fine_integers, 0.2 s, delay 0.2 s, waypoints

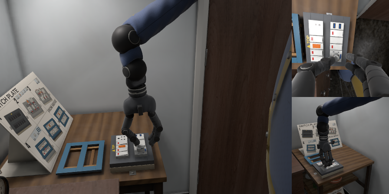R 548 -289 98, -6 -5 -100, -84 -54 8, 29, tips 0 -27 176, 15 25 178, -15 25 178. Base. Camera 194 372 567, 42 -82 -38, -89 -45 -3
54755,-28866,9793,26903,-14753,-522,2949,0,-2663,17647,1517,2540,17800,-1517,2533,17778,0,0,0

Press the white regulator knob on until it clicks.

53846,-29474,9717,26287,-14411,-957,2898,0,-2636,17647,1517,2487,17791,-1517,2506,17772,3,4,5
